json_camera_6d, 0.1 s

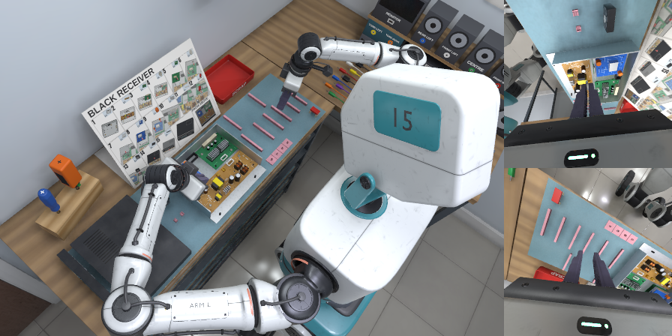R 103 -225 1253, -22 45 87, -31 81 -50, 26. L -148 34 1094, 24 4 97, -77 -60 21, 5. Base. Camera 1109, 14 -48 -87
{"right": {"position": [0.103, -0.225, 1.253], "rotation": [0.923, 0.382, 0.040, -0.313, 0.809, -0.498], "gripper": 0.026}, "left": {"position": [-0.148, 0.034, 1.094], "rotation": [-0.592, 0.799, 0.108, -0.771, -0.600, 0.214], "gripper": 0.005}, "base": [0.000, 0.000, 0.000]}

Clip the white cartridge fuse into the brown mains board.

{"right": {"position": [0.104, -0.225, 1.253], "rotation": [0.923, 0.382, 0.040, -0.313, 0.808, -0.499], "gripper": 0.026}, "left": {"position": [-0.115, 0.002, 1.123], "rotation": [-0.589, 0.800, 0.112, -0.773, -0.599, 0.210], "gripper": 0.006}, "base": [0.000, 0.000, 0.000]}
